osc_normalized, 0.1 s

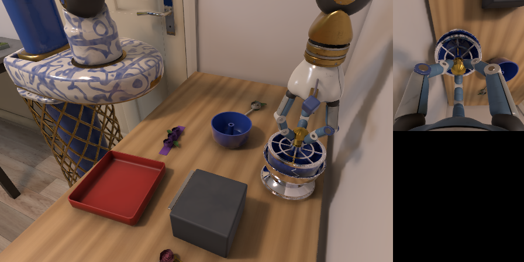R 657 -96 944, -1 0 -100, -86 51 1, 22, tips 0 -19 145, 17 10 146, -16 10 145. Base. Camera 643 -525 1256, -35 70 -62, 90 43 -3

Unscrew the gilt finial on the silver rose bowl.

[0.000, 0.000, 0.002, 0.000, 0.000, 0.000, 0.67, 0.000, 0.000, 0.000, 0.000, 0.000, 0.000, -0.001, 0.007, 0.001, 0.000, 0.000, 0.000]
